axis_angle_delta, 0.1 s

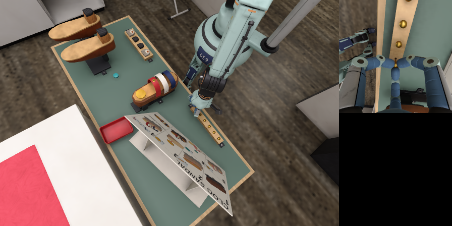R 367 133 39, 0 0 -100, 83 -56 0, 7, tips 0 -11 132, 10 6 132, -11 6 132. Base. Camera 708 184 746, -31 -17 -94, -65 75 7

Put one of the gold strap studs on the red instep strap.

position: -0.3 -1.7 2.8; rotation: 0.38 0.78 -0.51 6.2; gripper: 0.0; thumb: 0.0 0.4 -0.3; index: -0.6 -0.3 -0.4; middle: 0.6 -0.3 -0.3
base: 0.0 0.0 0.0
